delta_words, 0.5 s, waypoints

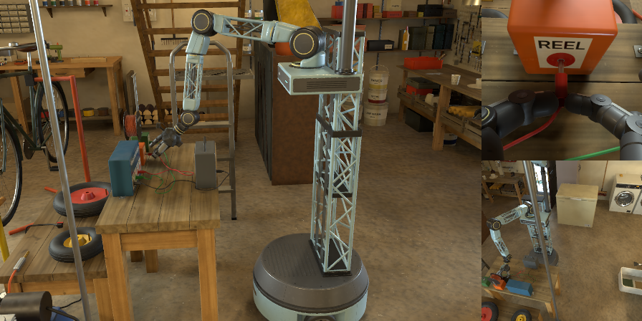R -462 792 2166, -72 70 0, -3 -3 100, 6, tips 0 -16 159, 30 94 176, 0 13 161, -30 95 176. Base. Camera 833, -1 36 93, 100 2 0

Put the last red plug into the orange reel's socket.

R left 16 near 1 tipaway 0 close 6t500521485i500500500m500466475r500500500 B500500500
